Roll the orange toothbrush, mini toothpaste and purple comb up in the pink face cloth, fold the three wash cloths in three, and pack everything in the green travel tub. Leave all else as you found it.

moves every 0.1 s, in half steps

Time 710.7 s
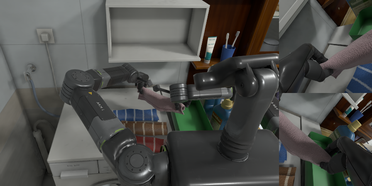C536 R555661452508598518541480589008t514532625i522556626m504553627r487548622l473549609e619614420 L512660485502598522446520418006t520470625i522447626m504450627r487453621l472451609e453597392

R539498462500520500500e511470499 L570496500502522501500e530510528
R538498464500520500500e507472498 L570496500501522502500
R538498466498520499500e505474497 L570496500501522502500
R535498468498520499500e503472497 L571498498503520503500
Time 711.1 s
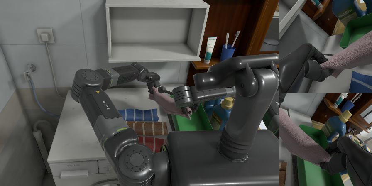C536 R563661445510598517554480582008t513532625i522556626m504553627r487548622l473549609e622608419 L526660486504597522434519428006t521470625i522447626m504450627r487453621l472451609e460599398

R532498471498520499500e501470496 L568496499504520501500
R530496471500520500500e501474496 L567498497502520501500
R530496473500520500500e499474496 L565498498502518501500
R527498474498518499500e499474496 L567498497503518503500
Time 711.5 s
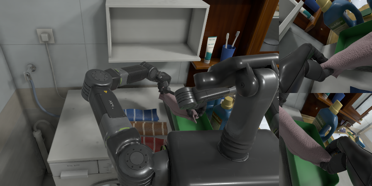C536 R569661439513598515565480573008t513532625i522556626m504553627r487548622l473549609e622602418 L540660486506597523424520438006t521470625i521447626m504450626r487453621l472451609e467602403

R526498478498518499500e501476496 L567498497503518503500
R526496478500520500500e503474495 L567496497504518501500
R526498478500520500500e503474495 L567496497504518501500
R524500479500518500500e501484496 L565500496504518501500
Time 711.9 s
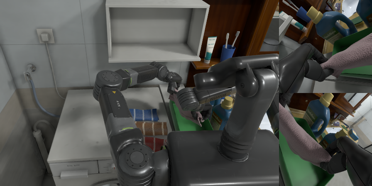C536 R575661435515598513574480564008t513532625i522556626m504553627r487548622l473549609e623597417 L555660486508597524416520449005t522469625i521447626m504451626r487453621l472451609e476605407

R523498483500518500500e501486496 L565498498504516501500
R523502483500520500500e501486496 L565502496502516501500
R522504485500518500500e503488497 L563502496502516501500
R520504487498518499500e502496499 L561502495502516501500
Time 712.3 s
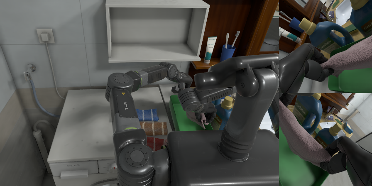C536 R580661432516598511582480553008t513532625i522556626m504553627r487548622l473549609e623594416 L568661486510596524411520459005t522469625i521447626m504451626r487453621l472451609e486609410

R517504490498516499500e501494498 L553504495504512501500
R513506491500514500500e499490498 L545506495502510501500
R510502492502510501500e497490497 L536502497502510501500
R508500494500508500500e497490497 L528502495502508501500
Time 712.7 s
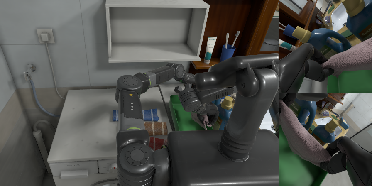C536 R582663431517598510587480545008t513532625i522556626m504553627r487548622l473549609e623592416 L577662485512596525408520467005t522469625i521447626m504451626r487453621l472451609e494612412

R505500495e493488496 L517500496
R501500496500504500500e493484496 L511498497
hold
R499498498 L501498498500502500500
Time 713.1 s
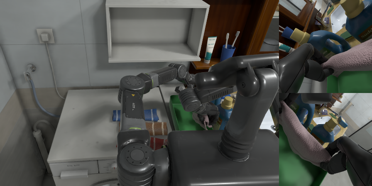C536 R583663431517598509588480543008t513532625i522556626m504553627r487548622l473549609e622590415 L580662485512596525407520468005t522469625i521447626m504451626r487453621l472451609e497613412

hold
hold
hold
R501502496e494496498 L499502498
R503508497501500498500e490490497 L501508498
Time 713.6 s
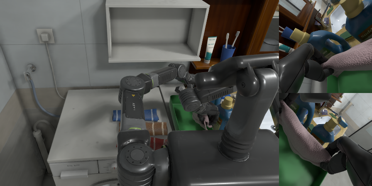C536 R583664431517598509588480543008t513532625i522556626m504553627r487548622l473549609e622589415 L580663485512596525407520468005t522469625i521447626m504451626r487453621l472451609e497614412

R504516499e484492498 L502518499
R504524499501502498500e489500501 L504524499
R504530499e488514505 L506528500
R502532499501502498500 L506530500
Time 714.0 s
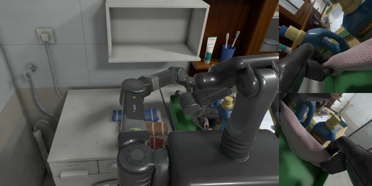C536 R584669431519598509588479543008t513532625i522556626m504553627r487548622l473549609e620589415 L581668485512596524407519468005t522469625i521447626m504451626r487453621l472451609e498617412

R502530499 L504532499
R503532497 L501532496
R501532498502502501500 L501532498
R499532498 L499532498
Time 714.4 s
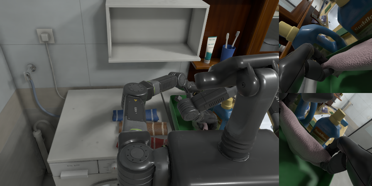C536 R585676431520598509588478542008t513532625i522556626m504553627r487548622l473549609e618594417 L581675485512596524407519468005t522469625i521447626m504451626r487453621l472451609e500621412

R497532497 L499532498
R495530497 L497530497
R488528497 L493528496
R484528498e484532506 L486526496
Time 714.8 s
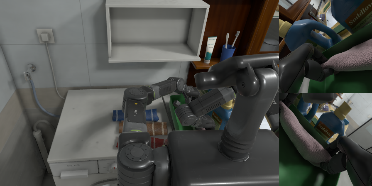C536 R584683431520598509588478541008t513532625i522556626m504553627r487548622l473549609e615600418 L581682485512596524407520468005t522469625i521447626m504451626r487453621l472451609e500626412

R482526497e484534506 L484526498
R485524496e486526505 L486526496e496516499
R490518497 L490518497
R495510497 L494508498
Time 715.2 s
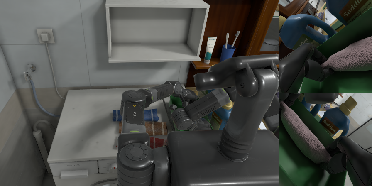C536 R580688431520598509588478541008t513532625i522556626m504553627r487548622l473549609e612605419 L578687485512596525407520468005t522469625i521447626m504451626r487453621l472451609e499629411

R497506497 L499508498
R499502498
hold
hold
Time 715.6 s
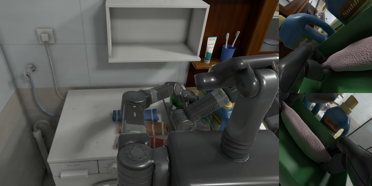C536 R580689431520598510588478541008t513532625i522556626m504553627r487548622l473549609e612606419 L578688485512596525407520468005t522469625i521447626m504451626r487453621l472451609e499629411

R507498498 L502500499
R513496497 L507496498
R517496498 L511494499
R515496498 L511494499
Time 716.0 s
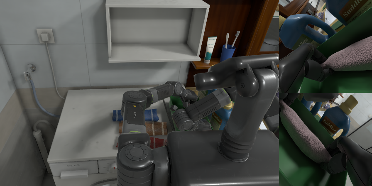C536 R582689431520598510588478541008t513532625i522556626m504553627r487548622l473549609e614605419 L579687485512596525407520468005t522469625i521447626m504451626r487453621l472451609e500629411

R511496499 L509494498
hold
hold
hold
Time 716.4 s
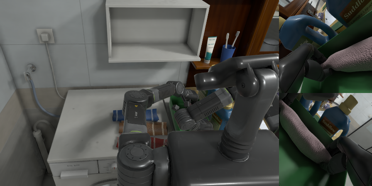C536 R583688431520598509588478541008t513532625i522556626m504553627r487548622l473549609e615605419 L580687485512596525407519468005t522469625i521447626m504451626r487453621l472451609e501629411

hold
hold
hold
hold
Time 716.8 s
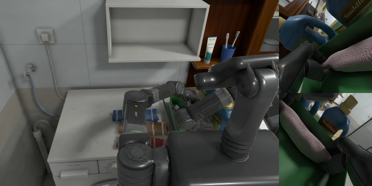C536 R583688431520598509588478541008t513532625i522556626m504553627r487548622l473549609e615605419 L580687485512596525407520468005t522469625i521447626m504451626r487453621l472451609e501629411

hold
Rt503511497i499498499m500500498r499506501l498506501 Lt494489497i499503498m500497499r499493501l498494501
Rt502497499i499510500m500513499r499516501l498516501 L499498498t493503499i500489500m499486500r499483502l498484501
Rt502487500i499515500m500519499r500525500l499524501 Lt493512500i500479499m500476500r499475502l499476501
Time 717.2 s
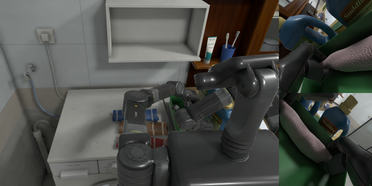C536 R583688431520598509588478541014t514531624i521562626m504560626r486557623l471559611e615605419 L580687485512596525407520468013t519470624i521442626m504443626r486443623l471442610e501629411

Rt502485500i500518499m500517499r500520500l501523499 Lt494515500i500480499r500478500l501477499
Rt501486500i500515499m500513499r501511499 Lt496514500i500484499m500485499r501487499
Rt500494500i500507500r501507499 Lt499505500i500494499m500493499r501493498l502492499
Rt500499500i500501500m500504500l501503499 Li500499500r501497499
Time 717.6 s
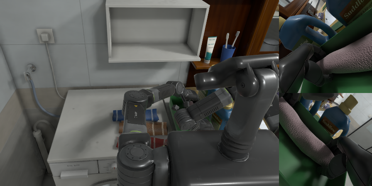C536 R583688431520598509588478541045t515516625i521578625m504576625r487574622l472577609e615605419 L580687485512596525407520468045t514484624i521423625m504424625r487425622l472422609e500629411

Rm500502500 Lt501498500m500499500
Rm500500501
Ri500499500m500499500
R499498498m500499500 L499498498
hold
R497498497 L497498497
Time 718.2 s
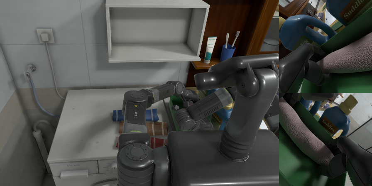C536 R583688431520598509588478541043t515518625i521576625m504576625r488576622l473579609e615605419 L580687485512596525407520468043t515482624i521424626m504424625r487424621l473421610e500629411

hold
R496498499
L498498499
L496498499
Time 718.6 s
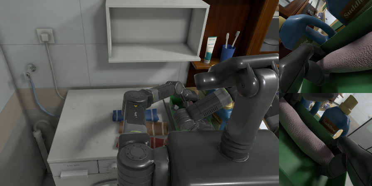C536 R583688431520598509588478541043t515518625i521576625m504576625r488576622l473579609e614605419 L579687485512596525407520468043t515482624i521424626m504424625r487424621l473421610e500629411

R499498498
R497498497 L497496497
hold
hold
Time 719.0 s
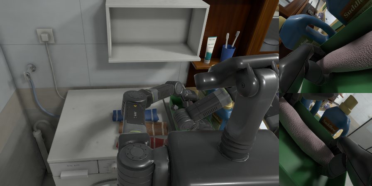C536 R582688431520598509588478541043t515518625i521576625m504576625r488576622l473579609e614605419 L579687485512596525407520468043t515482624i521424626m504424625r487424621l473421610e500629411

L499498498
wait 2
R499496498
hold
L499498498
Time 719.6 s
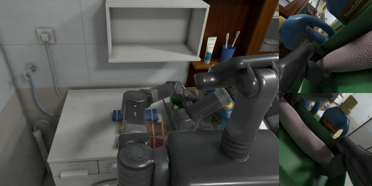C536 R582688431520598509588478541043t515518625i521576625m504576625r488576622l473579609e614605419 L579687485512596525407520468043t515482624i521424626m504424625r487424621l473421610e500629411

L497498497
hold
hold
hold
hold
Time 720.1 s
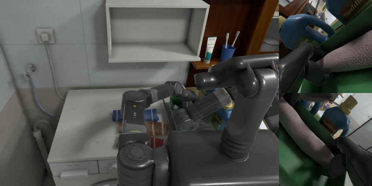C536 R582688431520598509588478541043t515518625i521576625m504576625r488576622l473579609e614605419 L578687485512596525407520468043t515482624i521424626m504424625r487424621l473421610e499629411

hold
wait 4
R501492498 L499492498
R499484498 L499484498
R498474499 L497472497
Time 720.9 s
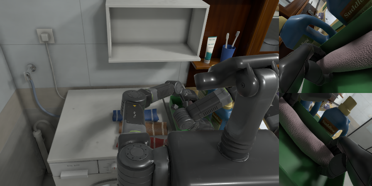C536 R582687431520598509588478541043t515518625i521576625m504576625r488576622l473579609e614604419 L578686485512596525407520468043t515482624i521424626m504424625r487424621l473421610e499628411

R496466499 L497462497
R494460498 L497458497
R494460498 L495460497
R494462498e500472494 L493462496e488472499
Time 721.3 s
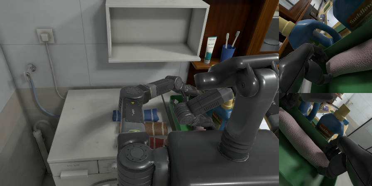C536 R581680431520598509588478541043t515518625i521576625m504576625r488576622l473579609e615600418 L578678485512596525407520468043t515482624i521424626m504424625r487424621l473421610e496624412

R492462500 L491462496
R488462499 L489460493
R488464499e490466491 L489462493
R487462501e481456487 L489460495
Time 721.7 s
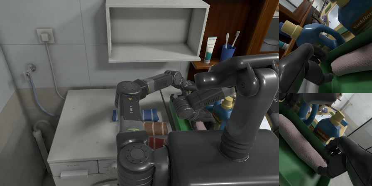C536 R579672431520598509588478541043t515518625i521576625m504576625r488576622l473579609e614593417 L576671484512596525407520468043t515482624i521424626m504424625r487424621l473421610e493618412

R489462501e487458486 L489464495
R492470500e496478493 L491472494
R494480500 L493480494
L497488497
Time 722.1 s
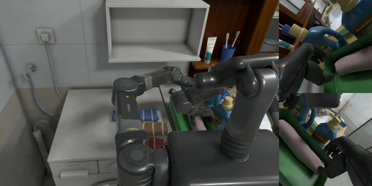C536 R577666432520598509588478541043t515518625i521576625m504576625r488576622l473579609e613587415 L573665484512596525407520468043t515482624i521424626m504424625r487424621l473421610e491615411

hold
R501498498
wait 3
R499498498
hold
hold
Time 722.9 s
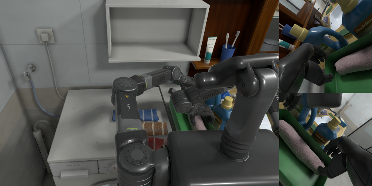C536 R577666432520598509588478541043t515518625i521576625m504576625r488576622l473579609e612587415 L573665484512596525407520468043t515482624i521424626m504424625r487424621l473421610e490614411

hold
R499498498500498500500t500501500i500499500m500499500r500499500l500499500 L499496498500498500500t500499500i500501500m500501500r500501500l500502500
R497498497500494500500 L493496496500494500500
R497496497499490502500 L485496494498490499500
R495494495499486502500 L480496491498488499500m500501500
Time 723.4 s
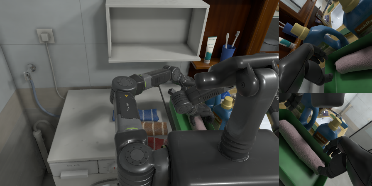C536 R576666432519598510587479545041t515518625i521575625m504575625r488576622l473578609e613587415 L572665483511596525409520465042t515481624i521425626m504424625r487425621l473423610e489613411

R493494494499482502500 L472494487496482499500
R489494495498478501500 L467492485494478498500
R487492495497474503500 L456492485494472500500e471444486
R487490493497470503500 L451494481494468500500
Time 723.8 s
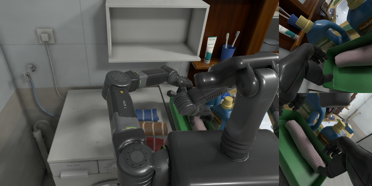C536 R574665431516598511579481558041t515518625i521575625m504575625r488576622l473578609e614585414 L565664481508597523415519450041t515481624i521425626m504425625r487425621l473423610e482605409

R487490493497466503500 L445492480492464500500
R486492492497464503500 L446492478490462497500
R483492494497462503500 L442492477490462497500
R481494493497462503500e517486492 L439496474490462497500e475454477
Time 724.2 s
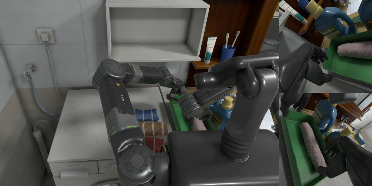C536 R571663430510599512562484577041t515518625i521575625m504575625r488576622l473578609e618583413 L553663476504598519432516429041t515481624i521425626m504425625r487425621l473423610e477592404

R479496493497464503500 L437498473492460498500e471464476
R477496492498464501500 L435498473492460498500
R477496492498462501500 L437498471492462498500
R477498492498462501500 L437502471490462497500
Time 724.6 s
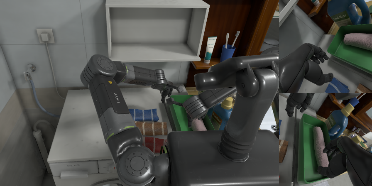C536 R566663428506599512539487591041t515518625i521575625m504575625r488576622l473578609e621581412 L539663470501599514455512412041t515481624i521425626m504425625r487425621l473423610e469587399

R477500492498462501500 L437502473490460497500e454510480
R477498492498464501500 L437500473492462498500e454516480
R477498492498464501500 L435500471492462498500e458508477
R478498490498464501500 L437500471492462498500e467498477
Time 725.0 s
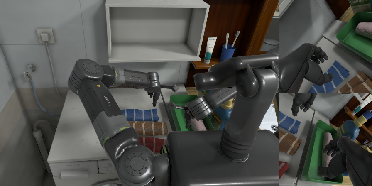C536 R560663427502599511513489599041t515518625i521575625m504575625r488576622l473578609e624581411 L525664465500600508481508402041t515481624i521425626m504425625r487425621l473423610e460589394

R478500490499462502500 L442502468492462498500e471496478
R480502491499462502500 L449504466492462498500e478496482
R480506489499464502500 L456508464492462498500e483498485
R478506488499464502500 L458508464494462498500e483496485
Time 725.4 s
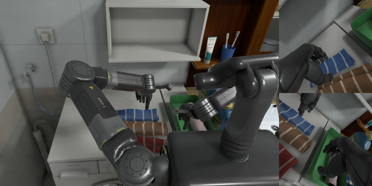C536 R555664425498599511486489598041t515518625i521575625m504575625r488576622l473578609e628581411 L514665458501600503510503401041t515481624i521425626m504425625r487425621l473423610e454588390

R479506486502462501500 L460508463494462498500
R479506486502462501500 L460506463492462498500
R479506486502464501500e513504499 L461508461492462498500
R478506488499464502500e513504499 L461508461492462498500e483512487
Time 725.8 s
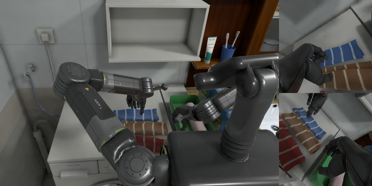C536 R550666423496599510459489591041t515518625i521575625m504575625r488576622l473578609e631583411 L505667450503600499537498407041t515481624i521425626m504425625r487425621l473423610e451588387

R478506488500462500500e513506499 L461508461492462498500e480522491
R478506488502462501500e512508501 L460508463492462498500
R479506486501462502500e508510500 L460508463492462498500
R481508487501464502500 L462508463494462498500
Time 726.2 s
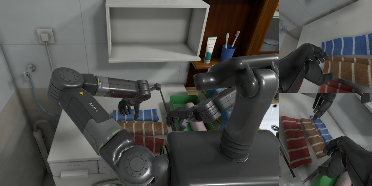C536 R545667420493599509436488576041t515518625i521575625m504575625r488576622l473578609e633584411 L496669442506600495561492421041t515481624i521425626m504425625r487425621l473423610e446591384

R485512488501464502500 L468510463494462498500
R486518490501464502500 L475516462495462497500
R490522491501464504500 L482518464495462497500
R490524491501464504500 L486520467497462497500
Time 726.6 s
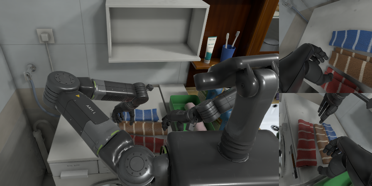C536 R542671418489599508419486556041t515518625i521575625m504575625r488576622l473578609e635588412 L490672434510599493580488442041t515481624i521425626m504425625r487425621l473423610e444594382

R490524491503462505500 L490520466497462495500
R490524491503462505500 L490520466497462495500
R490524491501464504500 L490518466497464495500
R492522492501468504500 L489516470499466496500e497504497
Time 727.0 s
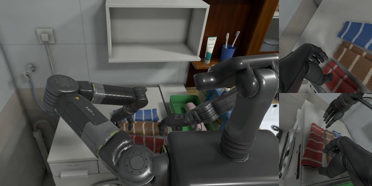C536 R539677417484599505407483532041t515518625i521575625m504575625r488576622l473578609e636591413 L488677428516599495593484466041t515481624i521425626m504425625r487425621l473423610e442597382

R492518492501472504500 L491516473499470496500e497506497
R493516494501476504500 L493512478499474498500
R495512495501480502500 L495510480497480497500
R497510495501484502500 L498508485499484498500
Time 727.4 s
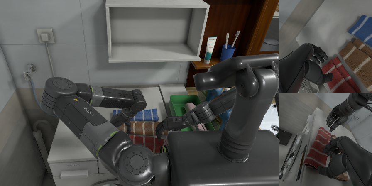C536 R537681415481598503403481514041t515518625i521575625m504575625r488576622l473578609e633593414 L486680423519598498597481485041t515481624i521425626m504425625r487425621l473423610e441598381

R499504498502490501500 L499504489498490499500
R501502498500494500500 L500502492500494500500
L501500496500496500500
hold
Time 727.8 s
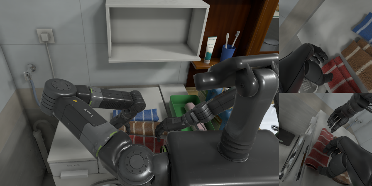C536 R537682415480598502402480509041t515518625i521575625m504575625r488576622l473578609e632592414 L486681422520598498598480491041t515481624i521425626m504425625r487425621l473423610e441599381

hold
L502496499
hold
L502496499
L504496499
hold
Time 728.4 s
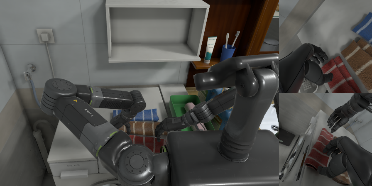C536 R536682415480598502402480509041t515518625i521575625m504575625r488576622l473578609e632592414 L486681422520598498598480491041t515481624i521425626m504425625r487425621l473423610e441599381

hold
hold
R501512498 L501510498
R501524498500498500500 L499522498e499520504
R501528498 L496528499500498500500e495530503
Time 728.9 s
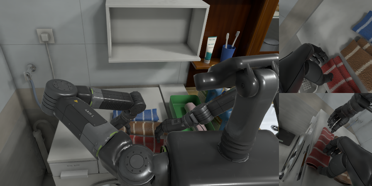C536 R536684415480598502402480508041t515518625i521575625m504575625r488576622l473578609e632595415 L486684422520598498598480491041t515481624i521425626m504425625r487425621l473423610e441601382

R501528498 L496526499e493528502
R501528498502498501500 L497524497
R501526498 L499524496500498500500
R501514498 L501514498
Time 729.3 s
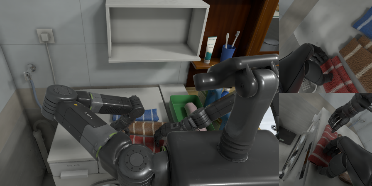C536 R536691415480598502402480507041t515518625i521575625m504575625r488576622l473578609e632602417 L485690422520598498598480493041t515481624i521425626m504425625r487425621l473423610e441606382

hold
hold
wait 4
L500498500
hold
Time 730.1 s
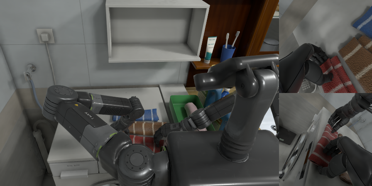C536 R536691415480598502402480507041t515519625i521575625m504575625r488576622l473578609e632602417 L485690422520598498598480493041t515481624i521425626m504425625r487425621l473423610e441606382

hold
Rt499501499 L502498499
Rt499503499i500498500m500497500r500497500l500496500 Lt500498500i500504500m500503500r500503500l500501500
Rt500505500i500495500m500495500r500495500l500494500 Lt500495500i500506500m500505500r500505500l500503500
R502500499499500502500r500495500l500494500 L502498499501500498500m500505500
Ri500495500m500495500r500495500l500494500 L503498497501500496500t500495500i500506500m500505500r500505500l500503500
